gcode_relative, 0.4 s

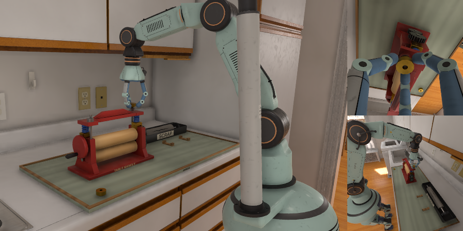R 490 96 224, -1 0 -100, -98 21 1, 29, tips 0 -22 147, 19 11 146, -20 12 146. Base. Camera -379 868 426, 63 -75 -21, -76 -65 4

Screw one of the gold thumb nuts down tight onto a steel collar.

G91 G1 X0.4 Y0.0 Z-0.1 A0.0 B0.0 C7.8 S23.1
M100 (thumb) 0.0 1.3 -0.7
M100 (index) -4.1 -2.1 -0.7
M100 (middle) 1.8 -0.9 -0.6
